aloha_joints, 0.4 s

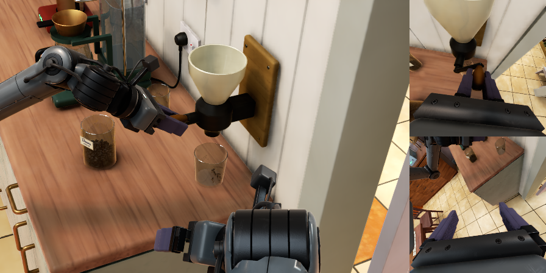R joints 91 71 -76 127 -59 32 -80, 389 -154 376, -2 71 -70, 87 -33 -36, 94. L joints 14 33 -7 119 -57 -63 -102, 571 265 238, 79 -3 -62, -5 -100 -1, 26. Torso joints 566. Camera 94 -636 1013, 41 67 -62, 87 -48 5
[0.252, 0.578, -0.118, 2.085, -0.987, -1.092, -1.776, 0.27, 1.588, 1.237, -1.329, 2.221, -1.032, 0.551, -1.399, 1.00, 0.566]

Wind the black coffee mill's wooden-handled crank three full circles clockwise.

[0.179, 0.672, -0.345, 2.048, -0.497, -1.037, -2.016, 0.26, 1.588, 1.239, -1.329, 2.221, -1.032, 0.552, -1.399, 1.00, 0.566]
